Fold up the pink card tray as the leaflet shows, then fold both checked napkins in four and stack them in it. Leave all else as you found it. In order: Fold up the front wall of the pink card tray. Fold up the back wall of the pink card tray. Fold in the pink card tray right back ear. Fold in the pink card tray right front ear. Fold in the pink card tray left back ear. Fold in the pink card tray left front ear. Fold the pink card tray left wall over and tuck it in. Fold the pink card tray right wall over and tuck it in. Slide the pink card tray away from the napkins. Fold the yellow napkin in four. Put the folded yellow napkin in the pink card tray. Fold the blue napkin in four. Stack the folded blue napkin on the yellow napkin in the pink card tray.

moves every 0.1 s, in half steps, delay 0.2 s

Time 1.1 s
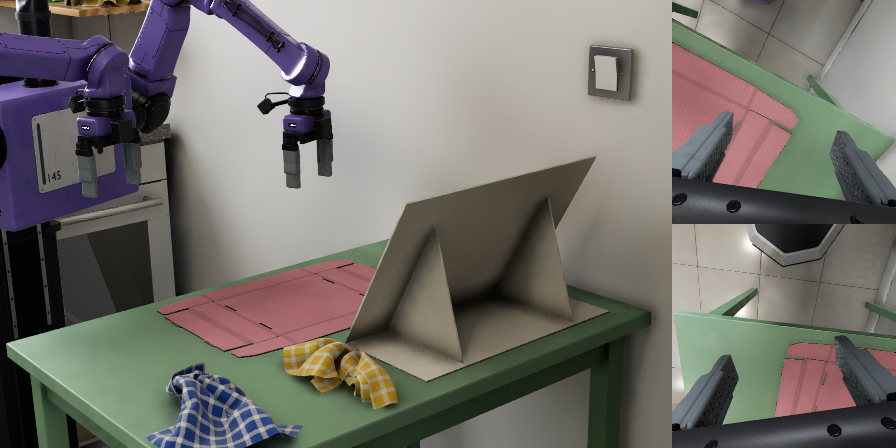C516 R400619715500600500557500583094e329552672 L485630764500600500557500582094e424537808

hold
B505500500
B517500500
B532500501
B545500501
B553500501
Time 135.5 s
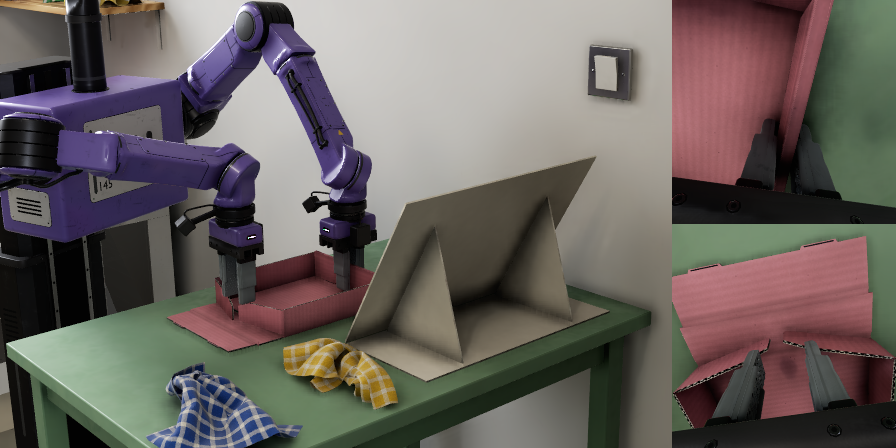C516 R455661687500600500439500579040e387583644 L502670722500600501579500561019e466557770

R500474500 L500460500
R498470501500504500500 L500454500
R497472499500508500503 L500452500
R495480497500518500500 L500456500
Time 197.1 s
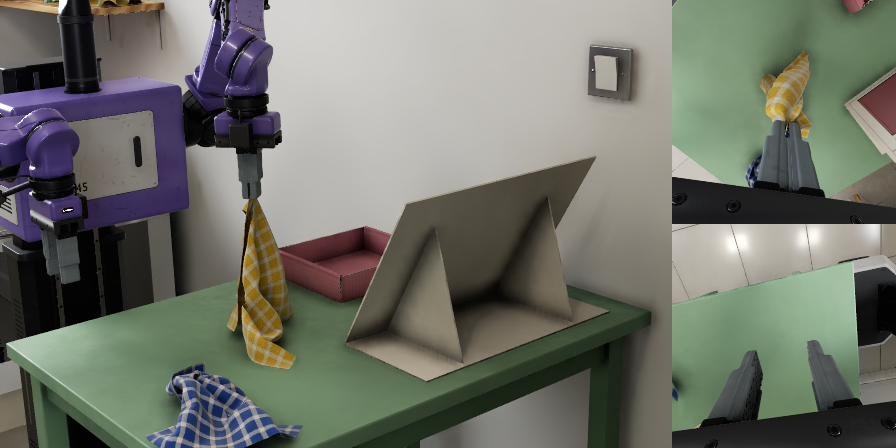C516 R390639657501600500442500581045e306585652 L464615675500600500598500479002e455540757

L490558560
L490558560
L490558560
L490558560
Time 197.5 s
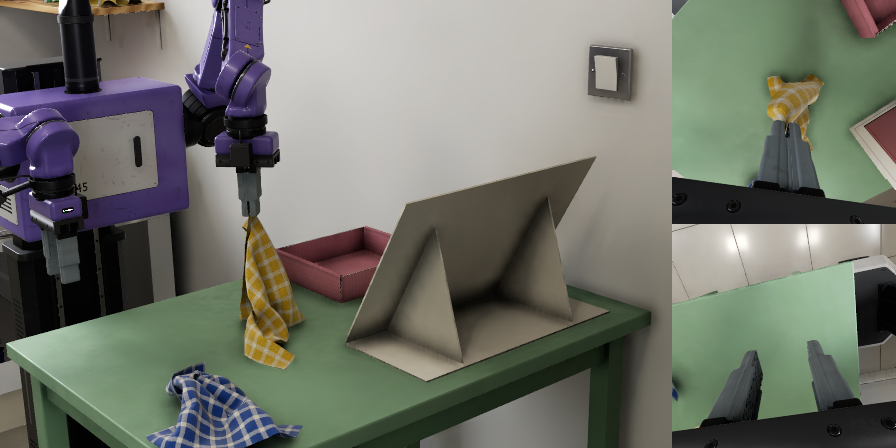C516 R390639657501600500442500581045e306585652 L462626685500600500598500481002e456537763

L490558560
L490558560
L490558560
L490558560
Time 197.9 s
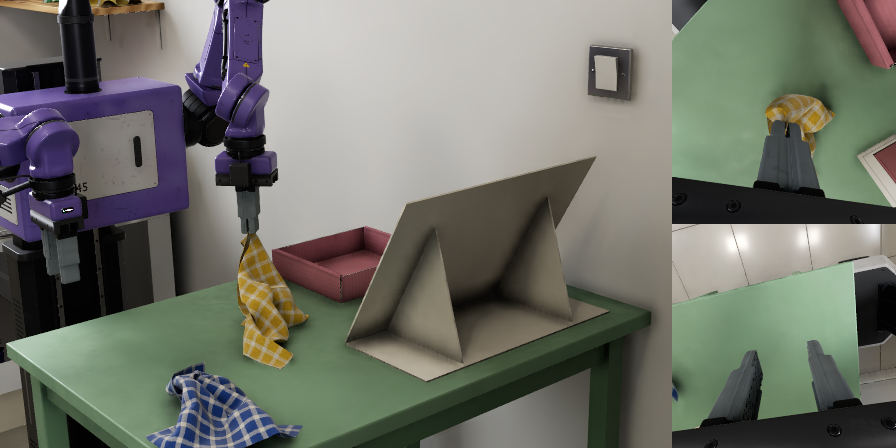C516 R390639657501600500442500581045e306585652 L460636696500600500598500480002e456536767

L490558560
L490558558
L491554556
L492550551
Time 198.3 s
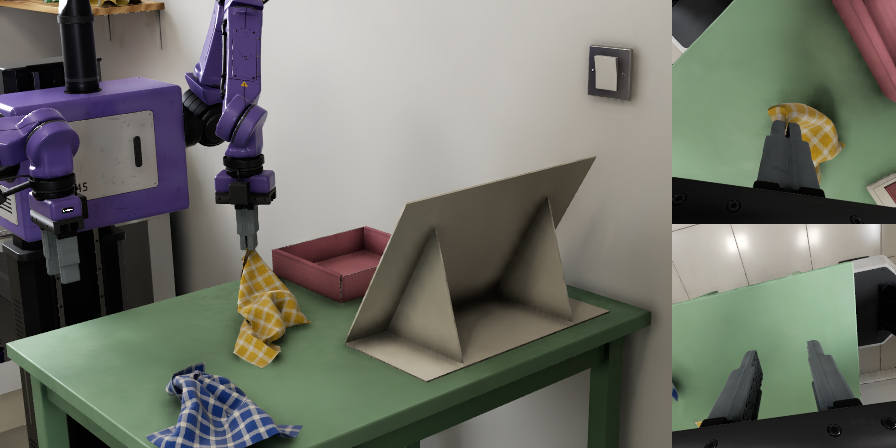C516 R390639657501600500442500581045e306585652 L459647707500600500598500480002e456535769

L492548547
L494546544
L493544542
L493544542
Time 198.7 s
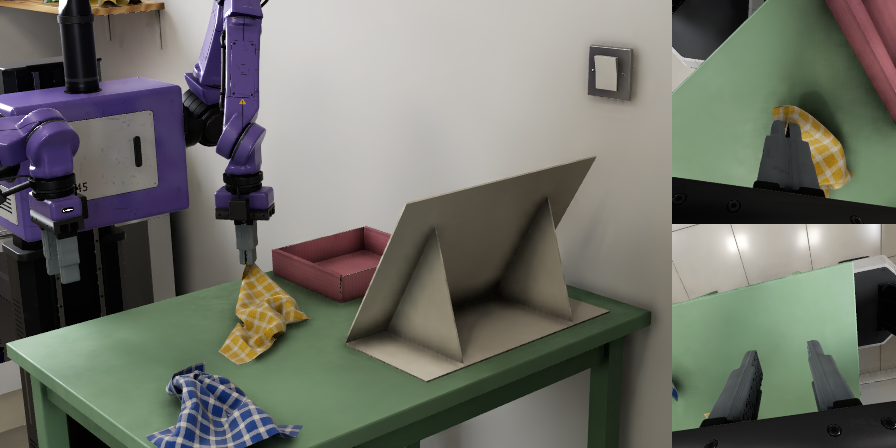C516 R390639657501600500442500581045e306585652 L457656716500600500598500481002e455535768

L493544542
L494540540
L496530531
L498520520
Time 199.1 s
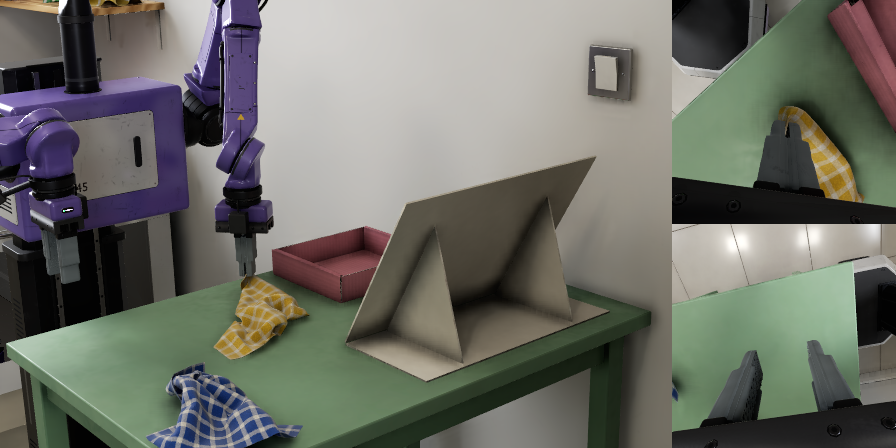C516 R390639657501600500442500581045e306585652 L456664723500600500598500480002e455536765

hold
hold
hold
hold
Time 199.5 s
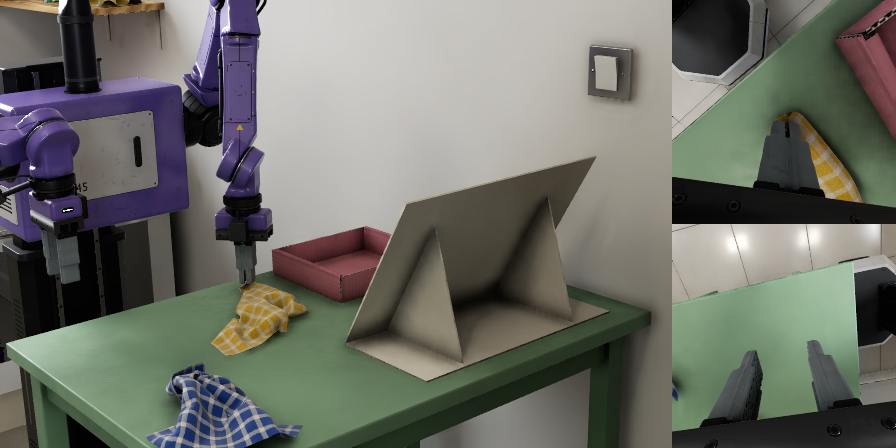C516 R390639657501600500442500581045e306585652 L456667726500600500598500481002e454537763

hold
R503500501 L500500500500500500523
R508502499 L500500500500500500540
R525508500 L500498500500500500524
R542512499 L500494500
R558516497 L500482500
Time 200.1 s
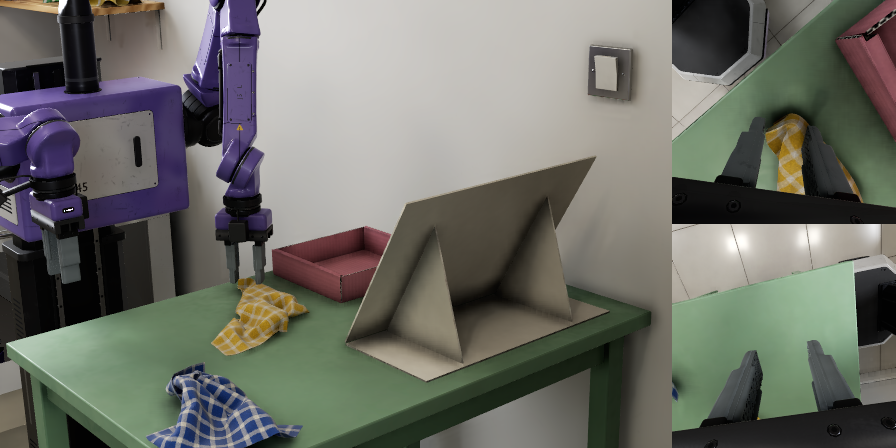C516 R391639657501600500442500581045e308585651 L455667726500600500598500480046e454537763

R566518497 L500470500
R571520498 L500468500
R573520499 L500472500
R575520498500498500500e578502487 L500466500
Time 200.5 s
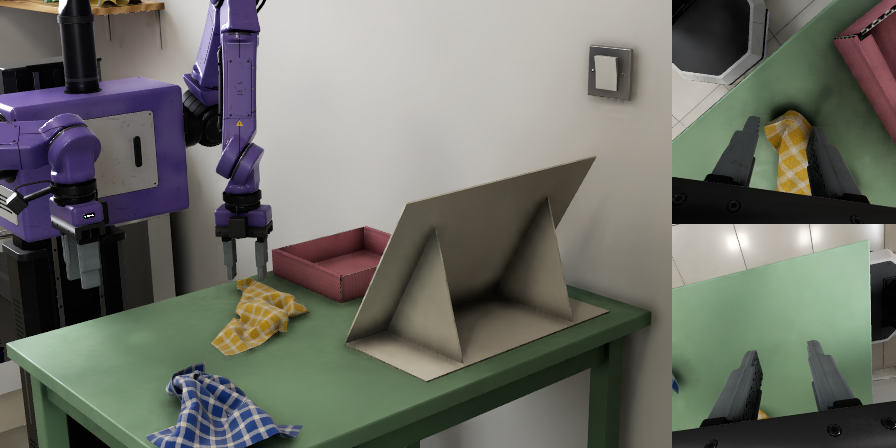C516 R401642656500600501442500581045e319582648 L456664726500600500598500481046e454535768

R577520496e577506489 L501454497501502502500
R575520496e576506494 L510456486500508500500
R573520499e573508497 L523468473500518500500
R573520499e571510499 L534486457502528499500
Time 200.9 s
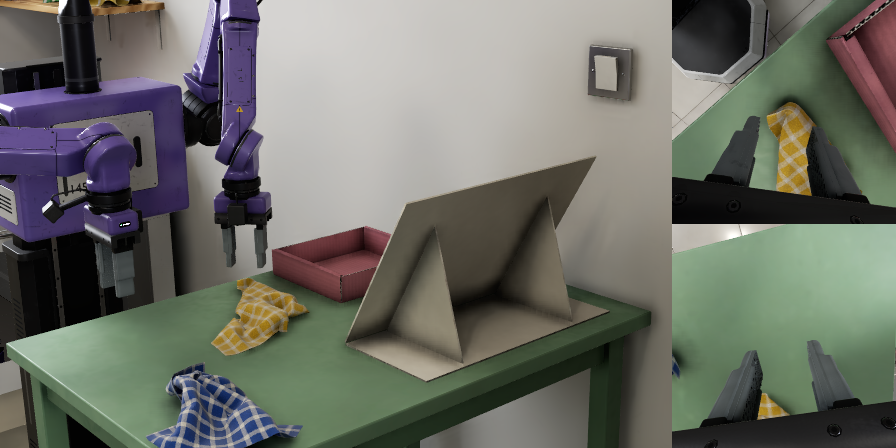C516 R416646656500600501441499581045e333583646 L456656725500600500598500479046e454533775

R575522496e573510503 L542498444503536501500
R578522495e574510507 L547504438500540500500
R577522496e575516509 L547506438500540500500
R577520498497498499500e571518512 L547506438498540501500
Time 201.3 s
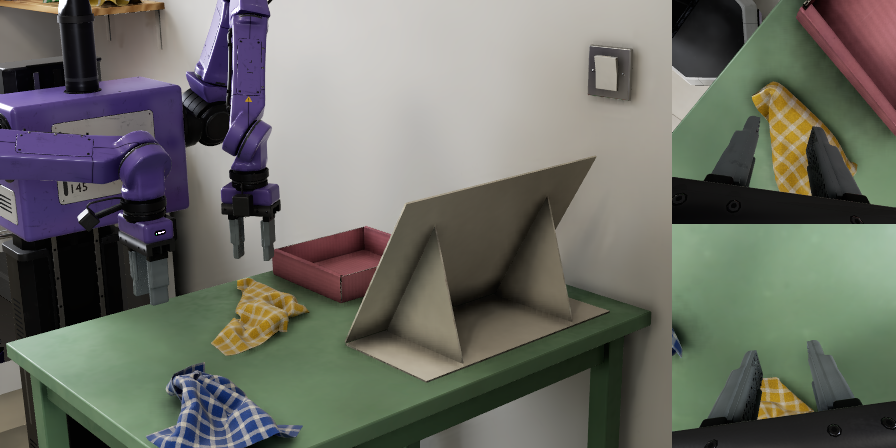C516 R427649655500600501441499581045e346584647 L462654718500600501593500463046e462537772

R575520498e573520516 L547506438500542500500
R575520498 L547506438500540500500
R575520496 L547506438499540498497
R566518497 L546506441497540499500
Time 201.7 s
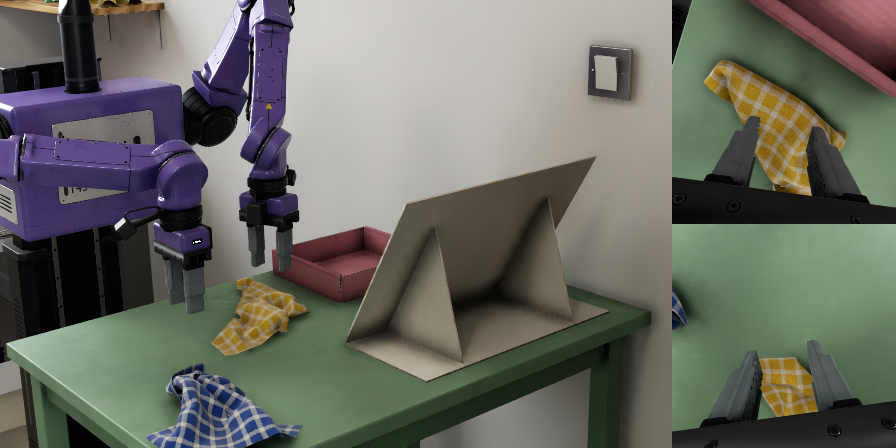C516 R441653655500600500440500580045e360587649 L470655707499600501580501441046e471543767

R554516499 L542504444498538501500
R537510498 L532504458498528501500
R521504499 L520502472500516500500
R508502499 L508500487499508498500
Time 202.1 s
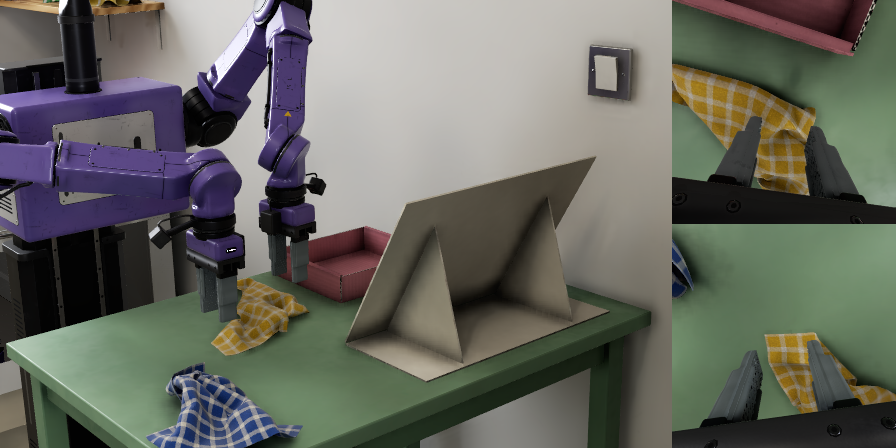C516 R452656655500600500440500580045e370590653 L478656697499600501564501423043e477550762

hold
hold
hold
hold
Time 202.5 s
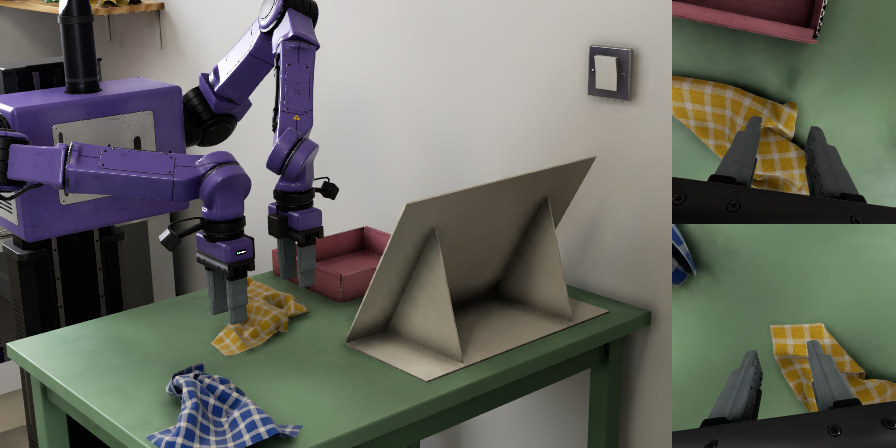C516 R454657654500600500440500580045e371590654 L480656694500600501560501420043e478551761

hold
hold
R498498501
R497496503
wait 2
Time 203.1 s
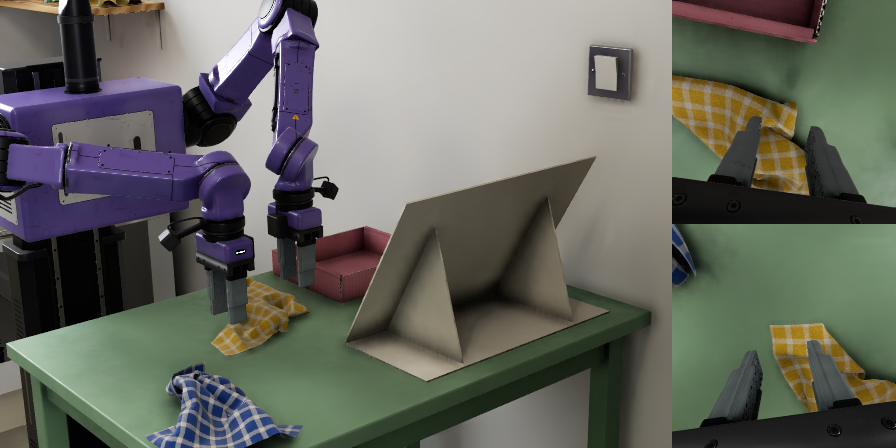C516 R454656655500600500440500580045e370590654 L480656694500600500560500420043e478551761

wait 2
R500504500 L500504500
R502508499 L500508500
R501522497 L500520500
R503534495e508522499 L500532500
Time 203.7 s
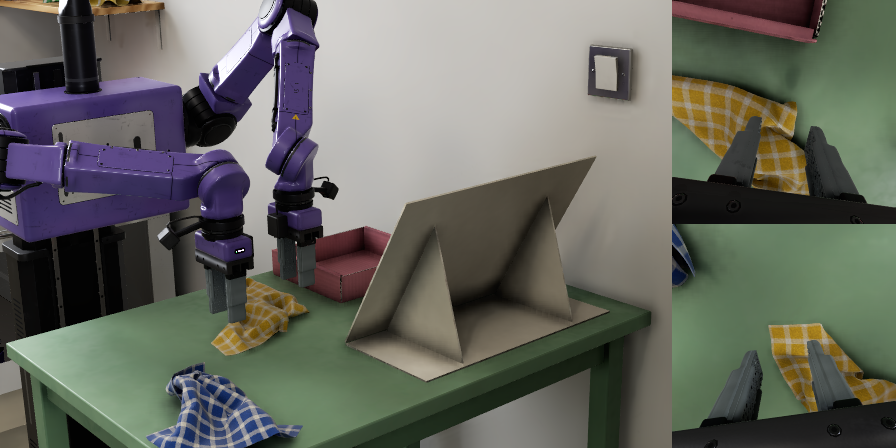C516 R453656655500600500440500580045e370590654 L480657694500600500560500420043e478551761

R502542493501500502500e506528500 L499540498
R504544494e504530501 L499542498498500501500
R503540495 L499540498
R501534497 L500534500e511518488
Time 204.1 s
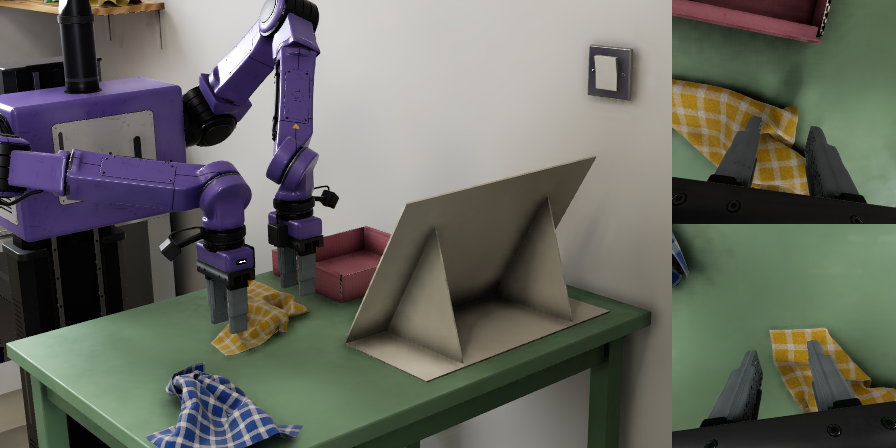C516 R454662654499600500440500580045e372594654 L480662694500600501560500420043e478554758

R500528500 L500530500
R500526500 L500524500
R500520500 L500518500
R500512500 L500510500
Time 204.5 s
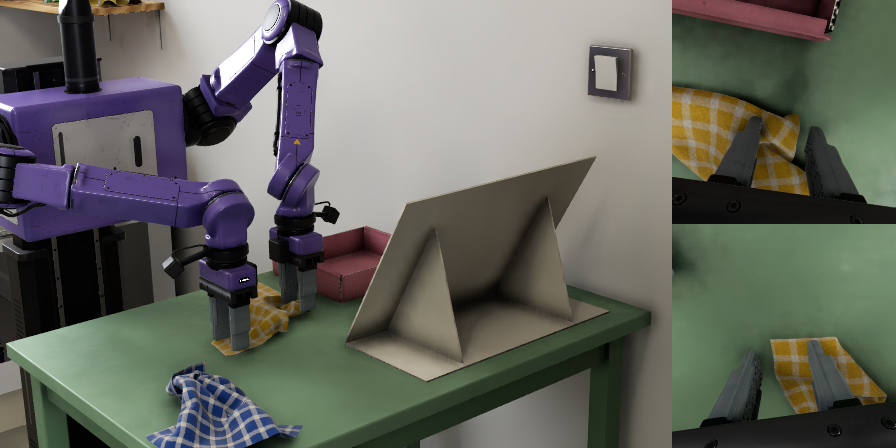C516 R454668654499600500440500580045e372597654 L480669694500600500560500420043e480557755

hold
hold
R500500500
hold
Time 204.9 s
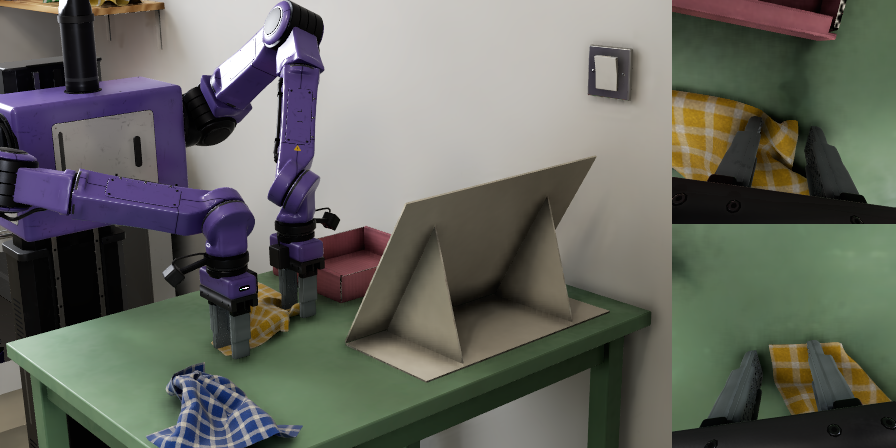C516 R454671654499600500440500580045e373598654 L480670694500600500560500420044e480557755

hold
R500502500 L500502500
R500504500 L500504500
R500504500500500500492 L500504500500500500493
R500504500
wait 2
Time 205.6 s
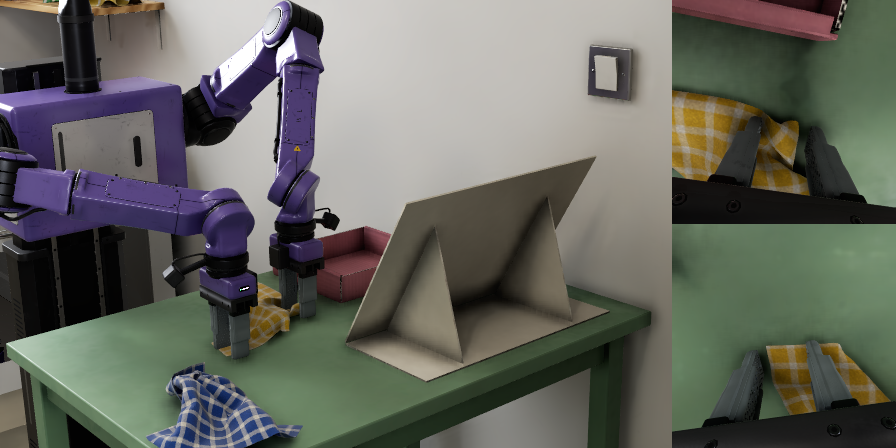C516 R454671654499600500440500580037e373598654 L480670694500600500560500420037e480557755

R499506498500500500492 L499502498500500500493
hold
L499504498500500500497
hold
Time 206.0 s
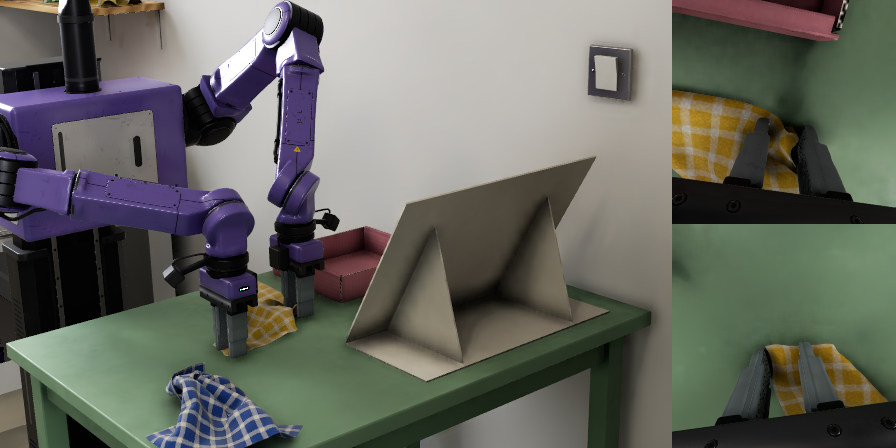C516 R454671654499600500440499580029e372598654 L480671694500600500560500420030e480557754

L502506499
hold
R499508498
hold
L502506499500500500503
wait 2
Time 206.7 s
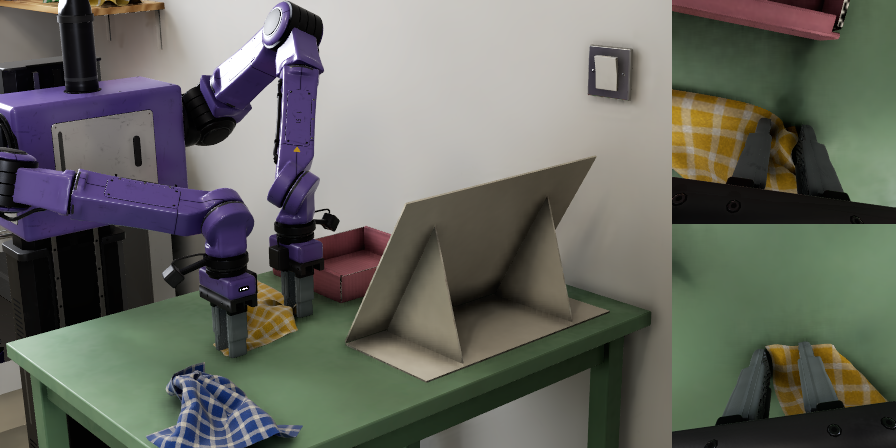C516 R454671654500600500440499580029e372598654 L480671694500600500560500420027e480558754

L500506500500500500497
hold
hold
hold
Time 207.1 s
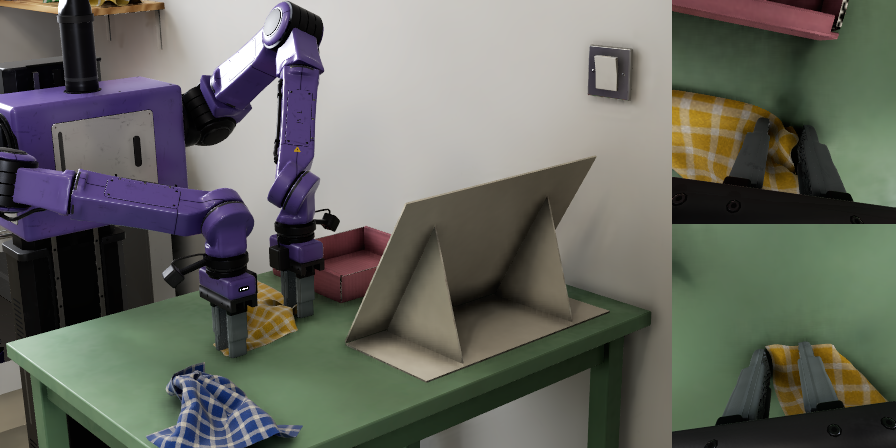C516 R454671654500600500440499580029e372598654 L480671694500600500560500420027e480558754

hold
R501508497500500500490 L502506499500500500492
R501508497500500500490
R499508498500500500490
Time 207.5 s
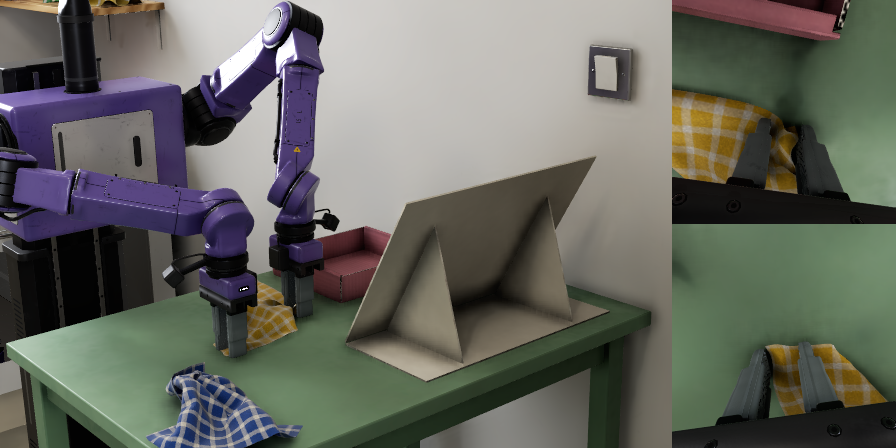C516 R454671654500600500440499580028e372598654 L479671694500600500560500420019e480558754

hold
R501508497500500500494 L501506497500500500492
hold
hold
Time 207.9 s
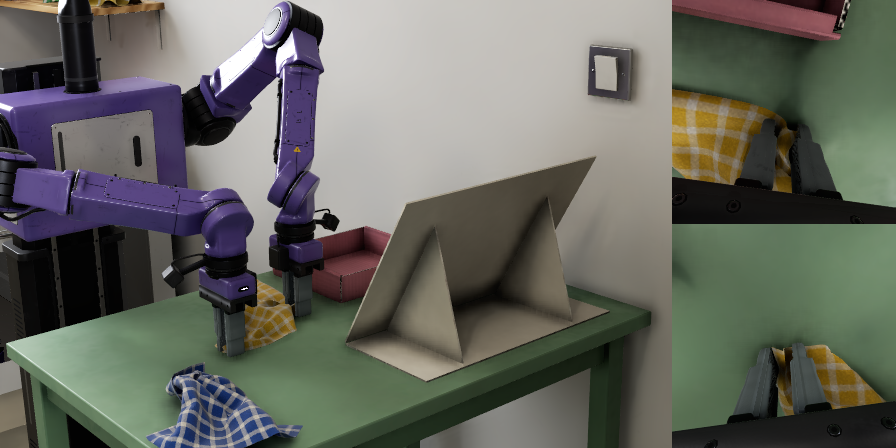C516 R454671654500600501440499580013e372598654 L479671694500600500560500420012e480558754

hold
R501508497498498501494 L502506499500500500494
R501508497498498501494 L502506499500500500494
hold
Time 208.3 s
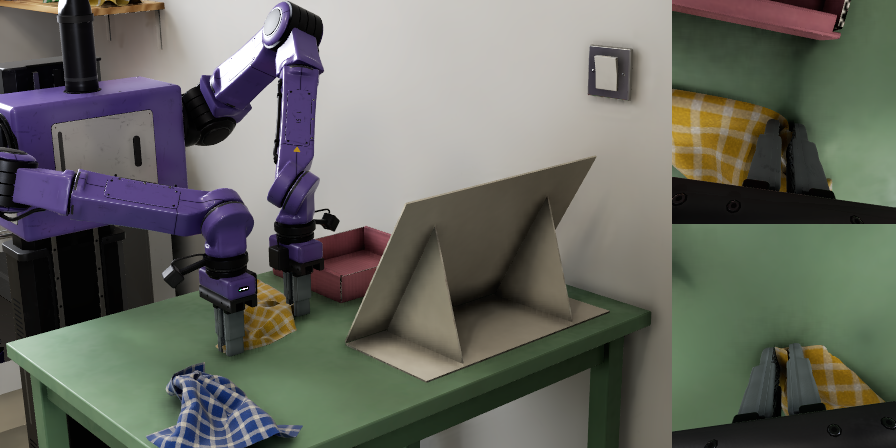C516 R454671654500600501440499580005e373598654 L479671694500600500560500420004e480558754

R500506500500500500500
hold
R500508500 L502508499
hold
L502506499
hold
